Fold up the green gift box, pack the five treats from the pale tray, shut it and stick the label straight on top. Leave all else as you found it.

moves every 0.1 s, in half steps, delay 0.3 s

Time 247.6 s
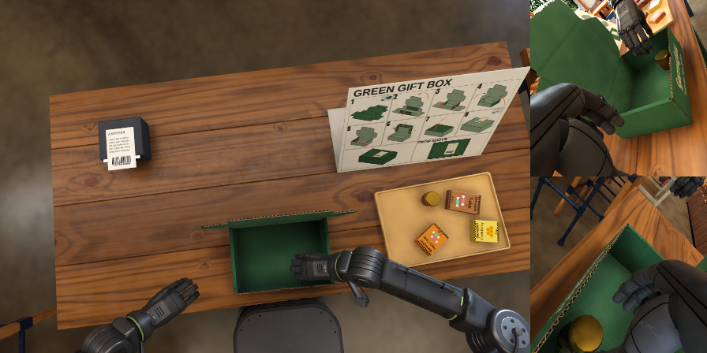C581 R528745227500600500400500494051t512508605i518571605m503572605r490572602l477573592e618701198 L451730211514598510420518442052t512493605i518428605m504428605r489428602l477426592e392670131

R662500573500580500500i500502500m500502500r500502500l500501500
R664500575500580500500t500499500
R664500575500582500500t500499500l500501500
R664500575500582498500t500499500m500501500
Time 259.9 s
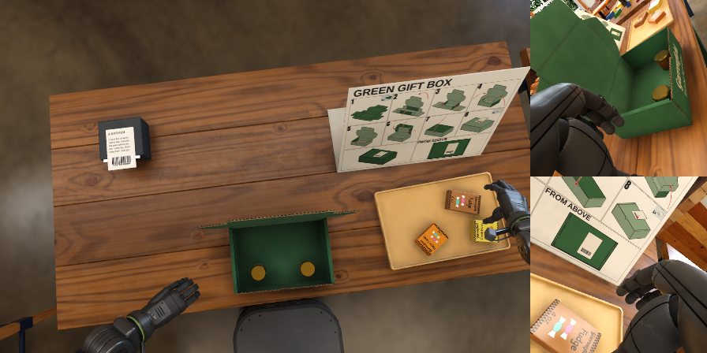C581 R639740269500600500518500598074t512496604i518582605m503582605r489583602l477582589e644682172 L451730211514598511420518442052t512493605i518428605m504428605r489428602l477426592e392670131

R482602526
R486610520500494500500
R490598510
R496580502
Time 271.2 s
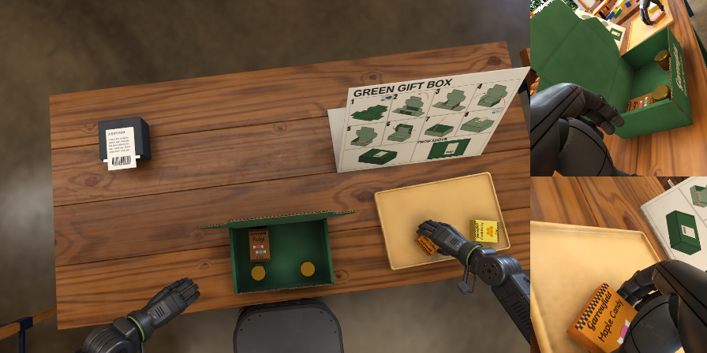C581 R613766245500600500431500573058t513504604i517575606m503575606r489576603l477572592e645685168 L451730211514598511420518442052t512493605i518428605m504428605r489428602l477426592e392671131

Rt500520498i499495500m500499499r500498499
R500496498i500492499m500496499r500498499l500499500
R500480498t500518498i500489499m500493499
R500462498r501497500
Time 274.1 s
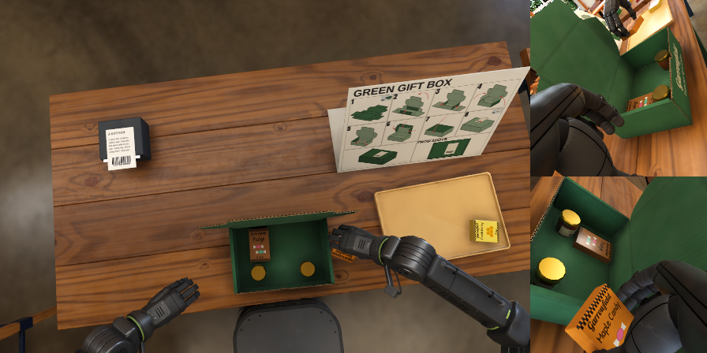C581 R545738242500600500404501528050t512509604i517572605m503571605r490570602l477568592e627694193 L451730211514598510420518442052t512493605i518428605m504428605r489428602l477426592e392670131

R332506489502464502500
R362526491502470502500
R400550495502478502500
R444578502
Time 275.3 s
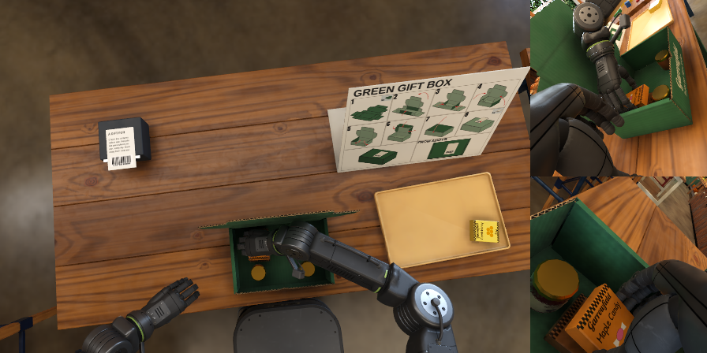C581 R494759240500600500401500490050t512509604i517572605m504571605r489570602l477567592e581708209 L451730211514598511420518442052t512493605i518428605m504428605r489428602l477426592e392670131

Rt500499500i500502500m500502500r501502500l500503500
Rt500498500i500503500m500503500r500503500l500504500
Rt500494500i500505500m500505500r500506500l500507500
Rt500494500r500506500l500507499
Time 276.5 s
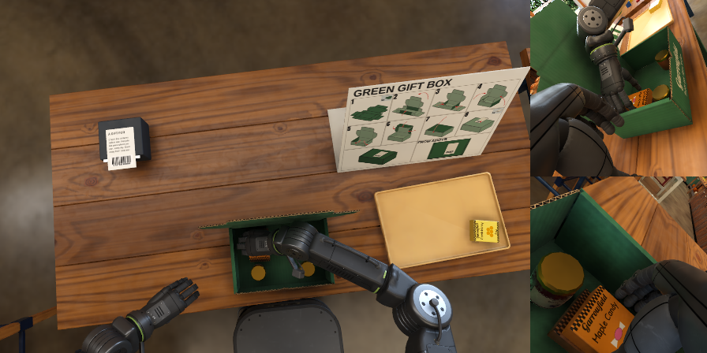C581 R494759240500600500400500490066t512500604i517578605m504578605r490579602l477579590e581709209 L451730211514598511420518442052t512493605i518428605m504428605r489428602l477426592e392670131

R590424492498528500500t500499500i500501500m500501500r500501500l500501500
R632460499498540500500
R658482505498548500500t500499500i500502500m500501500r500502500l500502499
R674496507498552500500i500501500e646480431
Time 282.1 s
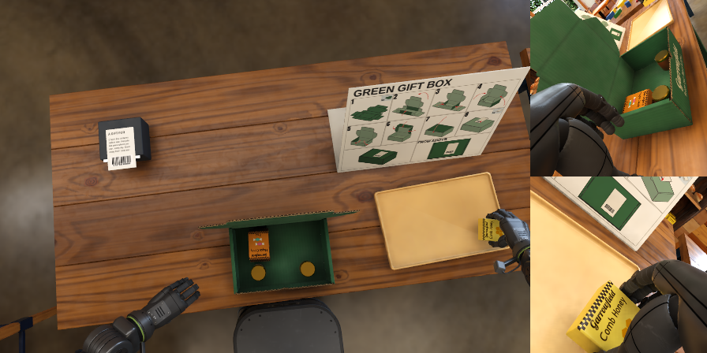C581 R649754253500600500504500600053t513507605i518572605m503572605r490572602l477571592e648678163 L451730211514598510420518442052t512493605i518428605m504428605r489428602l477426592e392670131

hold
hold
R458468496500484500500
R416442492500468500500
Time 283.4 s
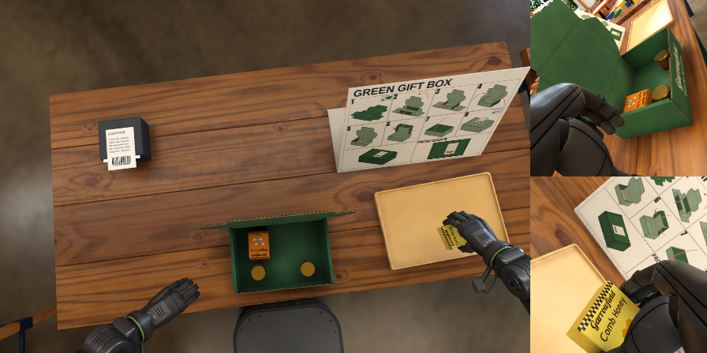C581 R612738249501600500454500589053t512507605i518572605m503572605r490572602l476571592e648674162 L451730211514598510420518442052t512493605i518428605m504428605r489428602l477426592e392670131

R318498481500426502500e441558598
R318498485500428502500
R320498487500430502500
R320498491500434500500l500498500
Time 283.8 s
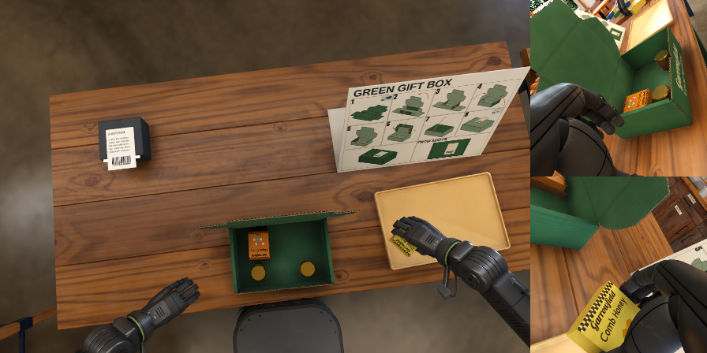C581 R582738246500600500421500562053t512507605i518572605m503572605r490572602l476571592e643683173 L451730211514598511420518442052t512493605i518428605m504428605r489428602l477426592e392670131

R322500493502438500500
R330506495502442500500
R346516497502448502500e376528581
R388542499500462502500l501497500
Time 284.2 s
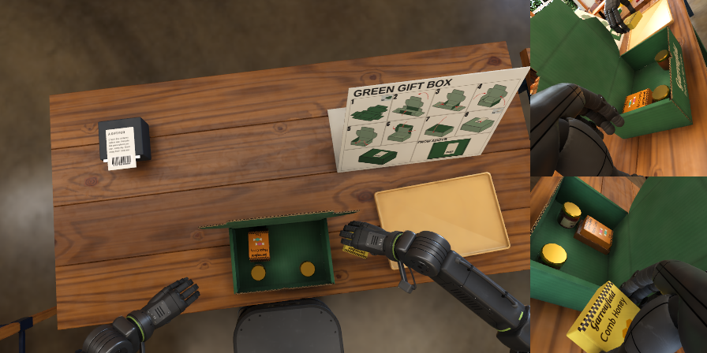C581 R552738244500600499403500525053t512507605i518572605m503572605r490572602l476571592e630693191 L451730211514598510420518442052t512493605i518428605m504428605r489428602l477426592e392670131

R432570502500476502500
R470596502
R490608504
R500600504
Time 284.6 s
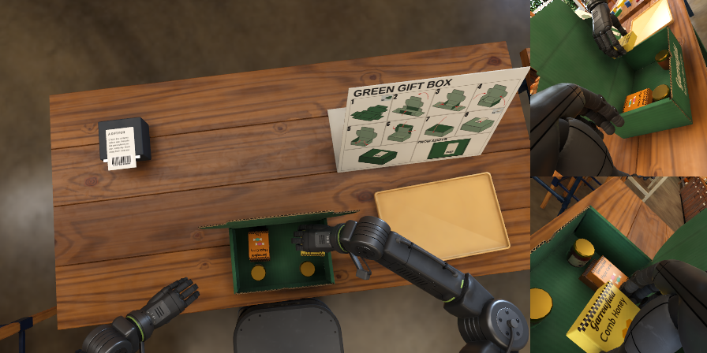C581 R525741243500600499400500495053t512506605i518572605m503572605r490572602l476571591e609698205 L451730211514598510420518442052t512493605i518428605m504428605r489428602l477426592e392670131

R504584504
R506560500502502500500
R506542498t499514499i500493500m500497499l500499500
R504522498t500505500i500498500m500499500r500499500
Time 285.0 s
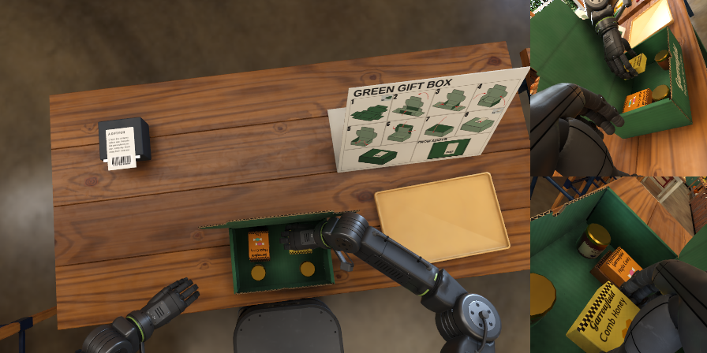C581 R521757244500600499401500489053t512506605i518572605m503572605r490572602l477570591e602706205 L451730211514598511420518442052t512493605i518428605m504428605r489428602l477426592e392670131

Rt500499500i500501500m500501500r500501500l500501500
Rt500499500i500501500m500501500r500502500
Rt500499500i500502500m500502500r500503500l500501500
Rt500498500i500502500m500503500r500503500l500503500
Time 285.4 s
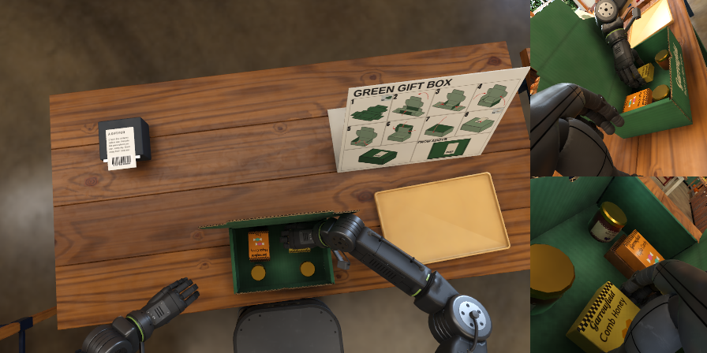C581 R521766244500600499401500490054t512506605i518572605m503572605r490572602l477571591e600709203 L451730211514598511420518442052t512493605i518428605m504428605r489428602l477426592e392670131

Rt500495500i500506500m500506500r500506500l500507499
Rt500494500i500507500m500507500r500507500l500509498
Ri500505500l500505499
Rm500502500l500502499
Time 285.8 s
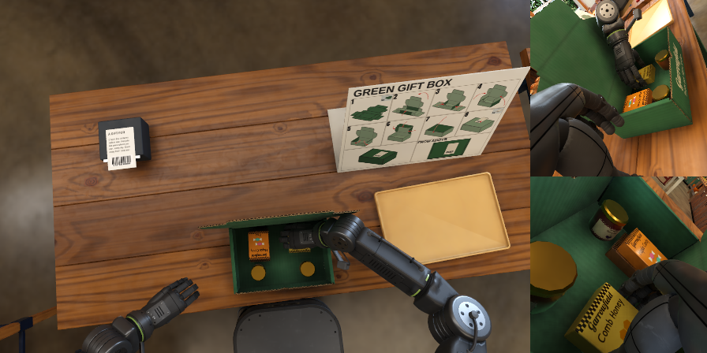C581 R521766244500600500401500490059t512503605i518575605m503575605r490575602l477573591e600709203 L451730211514598511420518442052t512493605i518428605m504428605r489428602l477426592e392670131

R502494498l500501499
R502470498
R502440494
R502402486e528458514
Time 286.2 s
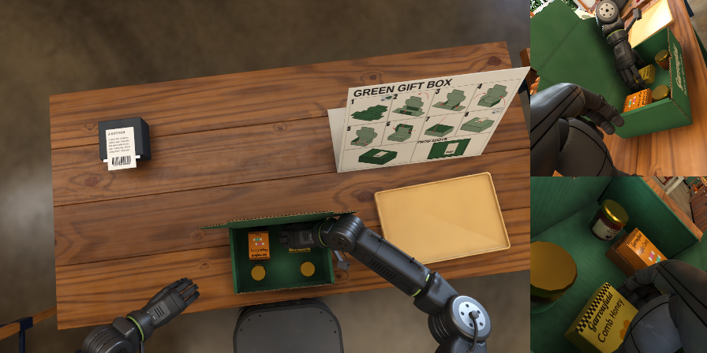C581 R521766244500600500401500490071t512498605i518581605m503581605r489581603l477581590e600709203 L451730211514598511420518442052t512493605i518428605m504428605r489428602l477426592e392670131

R506376478500502502500
R520374470500508506500
R536388462502516512500
R562416454502528520500
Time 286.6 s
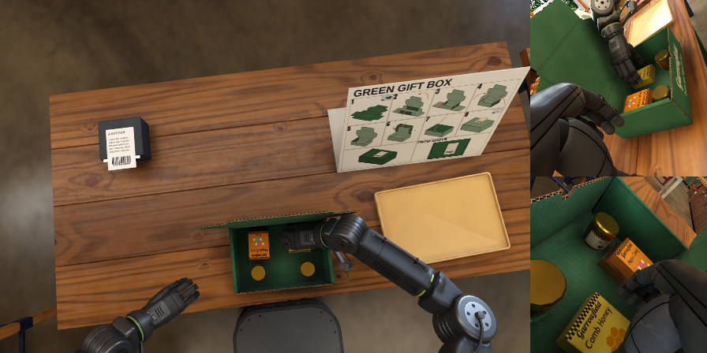C581 R521758244500600500400500490071t512497605i518581605m503581605r489582603l477579590e603706204 L451730211514598510420518442052t512493605i518428605m504428605r489428602l477426592e392670131

R582440446504540526500
R596458443504548532500
R602468439504550534500
R604470439504552536500
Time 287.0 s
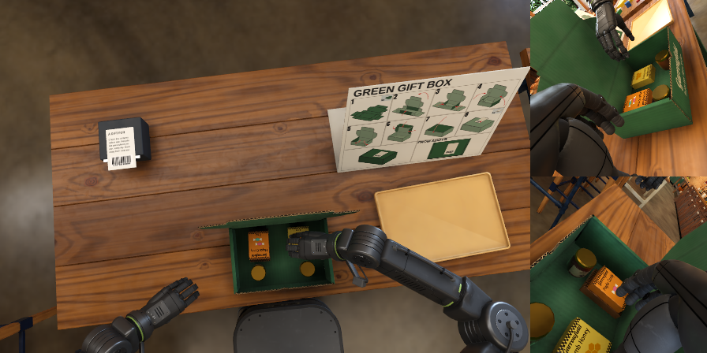C581 R526739239494600502400494498071t512497605i518581605m503581605r489582603l477579590e614699201 L451730211515598511420518442052t512493605i518428605m504428605r489428602l477426592e392670131

R598472441504548534500
R568480456504534524500
R536488474502518514500
hold
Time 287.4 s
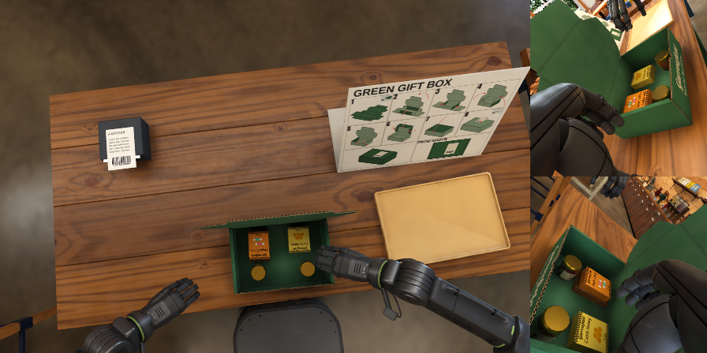C581 R542733230477597509406476525071t512497605i518581605m503581605r489582603l477579590e636694182 L451730211514598511420518442052t512493605i518428605m504428605r489428602l477426592e392670131

hold
hold
hold
hold
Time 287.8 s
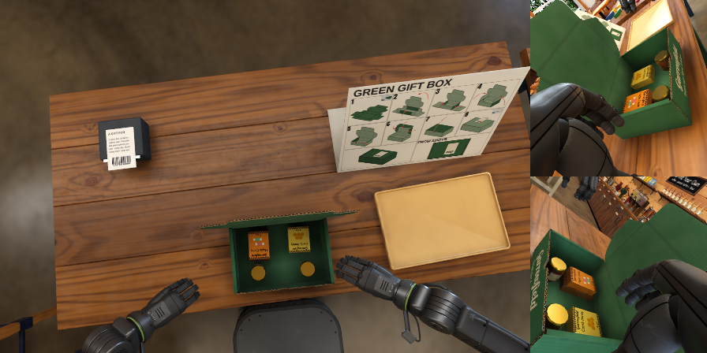C581 R550730225469594515414465538071t512497605i518581605m503581605r489582603l477579590e644685169 L451730211514598511420518442052t512493605i518428605m504428605r489428602l477426592e392671131

hold
R502500498
hold
hold
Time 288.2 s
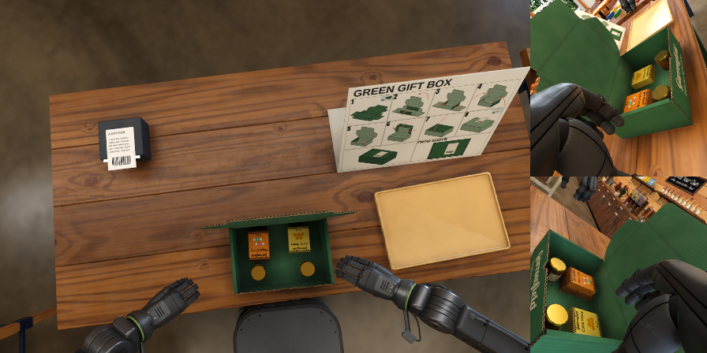C581 R550730225468594514414465538071t512497605i518581605m503581605r489582603l477579590e644685169 L451730211514598511420518442052t512493605i518428605m504428605r489428602l477426592e392671131

hold
R518494506478510510500t500501500i500499500r500498500l499501500 L554506510502514506500t500499500r500503500l500503500
R534490516456522522500t500509501i500495501m500498500r500495500l499499501 L606516523502528512500t501491500i500504500m500503500r500506500l500506500
R544486538438530532500t500502500i500497500r500499500 L648522533504538516500t500498500i500502500m500502500r500501500l500500499
R546486560432534536500t500503500i500496500m500495500r500496500l500498501 L662522537506540518500t500496500i500507500m500507500r500505500l500502499
R540484594432534536500t500501500i500497500m500495500 L666522537506542518500t500496500i500505500m500505500r500505500l500504500e567588658
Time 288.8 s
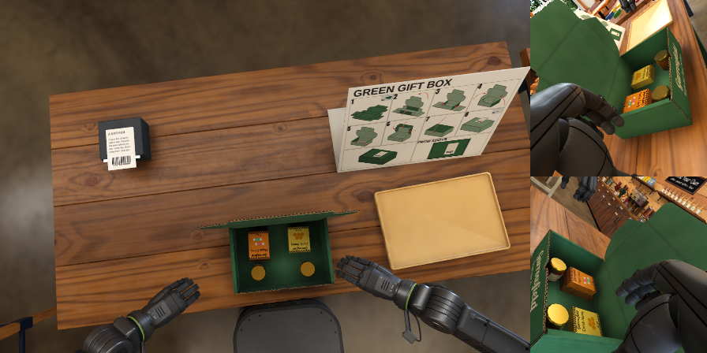C581 R551730225468594512415466540071t512498605i518581605m503581605r490581602l477579590e645685169 L452730211514598510419517443052t512493605i518428605m504428605r489428602l477427592e392672133

R535482622432534536500t500503500i500496500m500495500r500496500l500497501 L664522535506542516500t500493500i500507500m500507500l500507500e585576658
R529480650434534536500r500497500e442552588 L658526533506542516500t500496500i500505500m500506500r500506500l500505500e601562651
R525482664434532536500i500497500m500497500r500497500l500497500e423548608 L648534531506538514500t500496500i500505500m500506500r500506500l500505500
R515484664438530532500t500502500 L620556527504530512500t500496500i500505500m500506500r500506500l500505500
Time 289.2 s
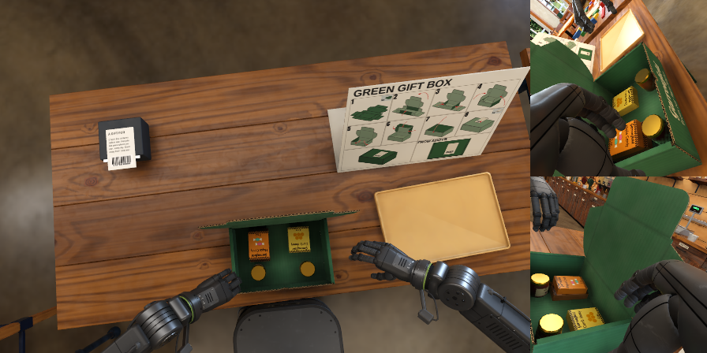C581 R557728233451586485431472566061t512502605i518576606m503576605r490576602l477577591e644686170 L477735217507599510407510463040t513487605i518435605m504434606r489435603l477432592e398688156

R499492652446528528500t500501500i500501500m500499500 L588582522504520508500t500496500i500505500m500506500r500506500l500505500
R473500614464520518500t501509500i500495500m500497500 L554608520502512504500t500495500i500506500m500506500r500505500l500505500
R450512572t500499500i500499500m500499500 L530622516t500495500i500505500l500505500
R440518532t500504500i500498500m500498500 L514612510t500495500
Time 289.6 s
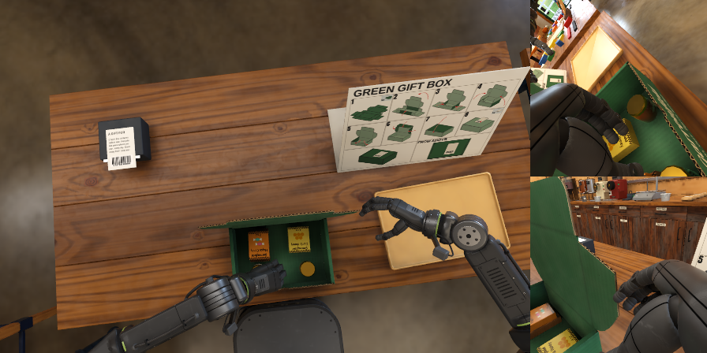C581 R561724259431564466448490585055t512505605i518572606m503573605r490573602l477573592e633694186 L502741223500599511401502485028t513481605i518441605m504441606r489442603l477439592e415697179

R440520510t500498500i500502500m500501500 L504590506t500492498i500505499m500503499r500501500
R444520498 L500564502t500498500i500501500m500501500
R450518494 L498544500
R464514494 L498526498i500498500m500499500
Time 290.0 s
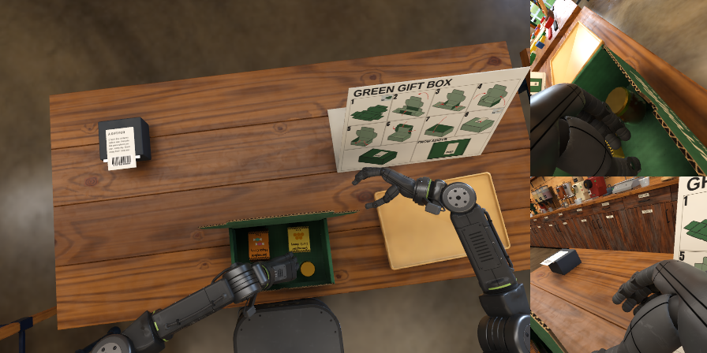C581 R555725274423552462456500590050t513508605i518570606m503571605r490573602l477573591e619698198 L510759227499599511400500490016t513476605i518447606m504447606r489447603l477445592e425706183

hold
hold
Lt500501500
Li500498501
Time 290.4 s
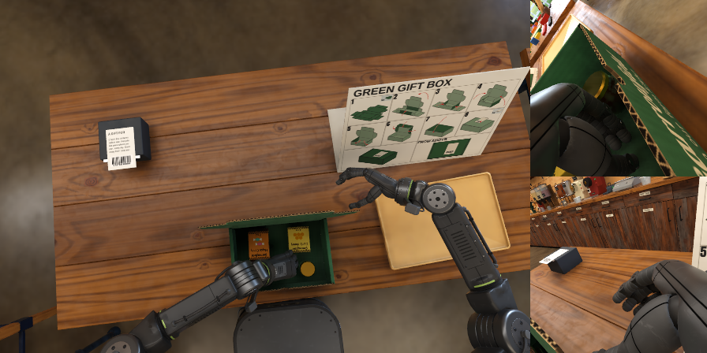C581 R547728274424553463456500590052t513508605i518572606m503572605r490573602l477573591e616700200 L510767228499599512400500490012t513473605i518449605m504448605r489447603l477446592e427710182

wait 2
Li501497501
R498498500 Li501496501
R498498502
Li501496502
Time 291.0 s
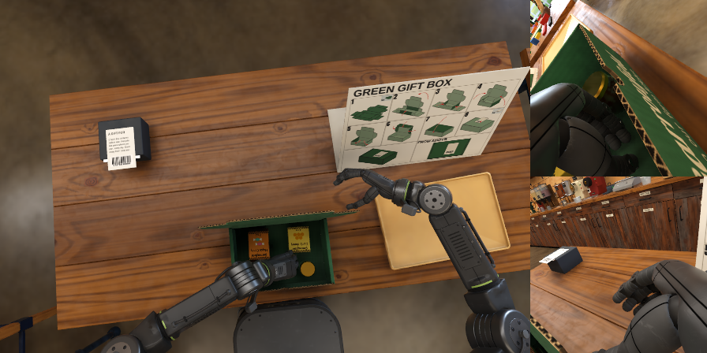C581 R546729274424553463457500590052t513508605i518572606m503572605r490573602l477573591e616700200 L510767228499599512400500490012t513473604i517450605m504448605r489447603l477446592e427710182

hold
Lt500501501i500495502
hold
hold
R500500480 Li501494501
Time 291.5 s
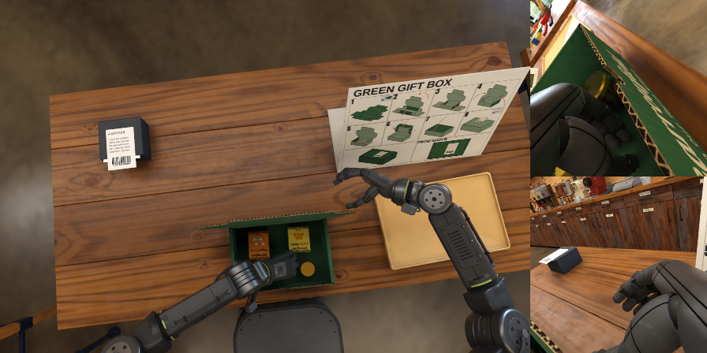C581 R546729274424553463457500590052t513508605i518572606m503572605r490573602l477573591e615700200 L510767228499599512400501490012t513474605i518450605m504448605r489447603l477446592e427710182

R502500464e530496478 Li501493501
R502502450 Lt500502500
R502502446500498500500
R498506446t500499499
R496508446 Lt500503500i500493502
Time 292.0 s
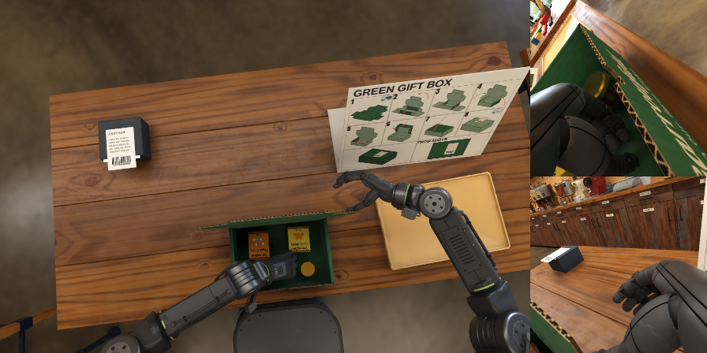C581 R546729271424553463457500590052t513508605i518572606m503572605r490573602l477573591e618700198 L510767228499599512400500490012t513472605i518449605m504448605r489447603l477446592e427710182

R488510448
R482510450t500496500
R472506456t501495500
R466502466 Lt500502501i500491503
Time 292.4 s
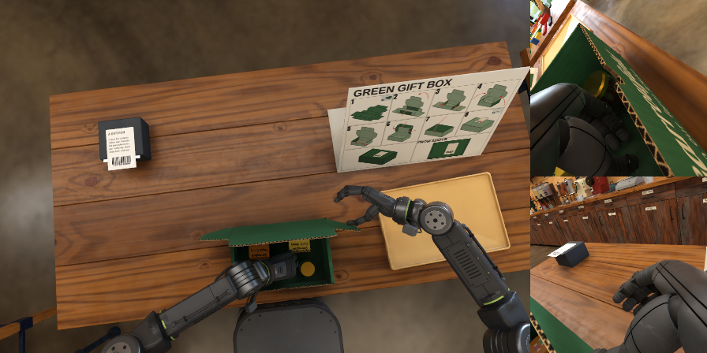C581 R546730262424553463456500590049t512510604i518572606m503572605r490573602l477573591e624700193 L510767228499599512400500490013t513473604i518449605m504448605r489447603l477446592e427710182

R460496480t501494500 Lt500501501i500494502
R456492492t502498501i500498500m500498500r500498500l500499500 Lt501495499i500499500m500502499
R456488500 Lt501489497i500503499m500503499
R462488504t502503501m500497500l500497500 Lt501492498i500502500m500502500
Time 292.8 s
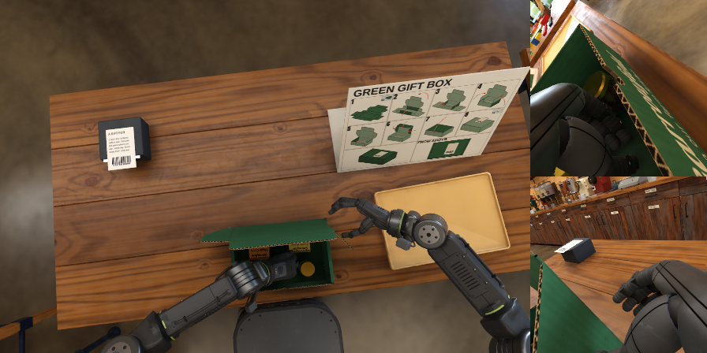C581 R542731256424553463456500590050t511509604i518572606m503572605r490573602l477573591e627700189 L510767228499599512400501490013t512474604i517450605m504448605r489447603l477446592e427710182

R468490502t502504500m500499500r500497500 Lt500497499i500501500
R472492502t503514499i500495500m500497500r500496500l500497500e488494516 Lt499507502i500496501m500498501
R472494502t503525496i500488499m500494499e490492516 Li501495501
R474496504t503528493i500485497m500491498r500496500l500497500e488496514 Li501495501
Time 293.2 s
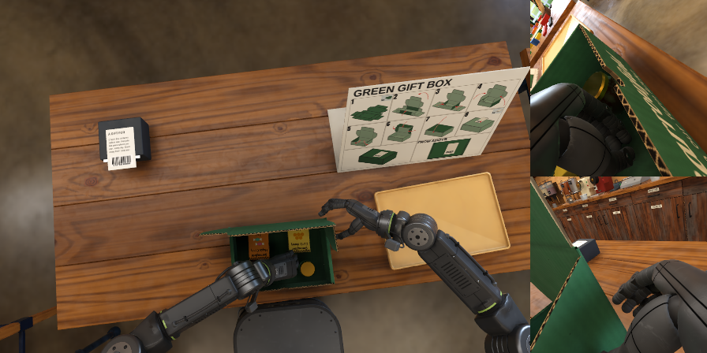C581 R536730255424553462456500590049t511508605i518570606m503569605r490571602l477571591e625700192 L511767228499599512400501490003t513466603i517451604m504450605r489447603l477446592e427710182

R476498504t503521494i500487497m500492498r500493500l500493500 Lt500505501i501494502
R476498502t502507499i500491499m500494500r500493500l500493500 Lt500506501
R478498502t501499501i500495500r500491500l500491500
R480498502t501500501i500494500 Lt499506502i500492503
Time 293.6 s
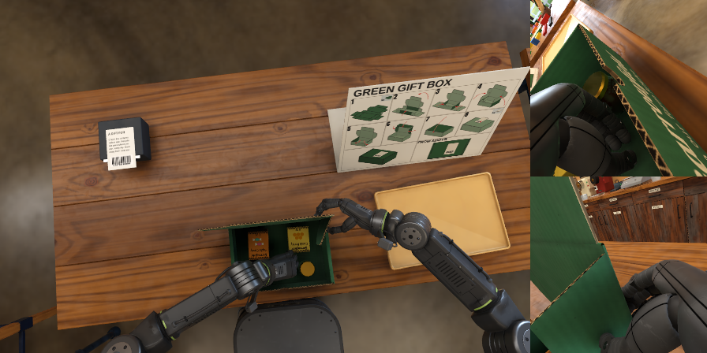C581 R533729256424553462456500590022t512527602i517561604m503562604r490566603l477567591e623699194 L510767228499599512400500490008t513470604i518450604m504448605r489447603l477446592e427710182

R482498504t502503499i500497500 Lt499506502l500499500
R482500506t502506499i500497500m500499500 Li501490503
R484500506t503512496i500495498m500498499 Lt500506501i501489502
R486500506m500498499
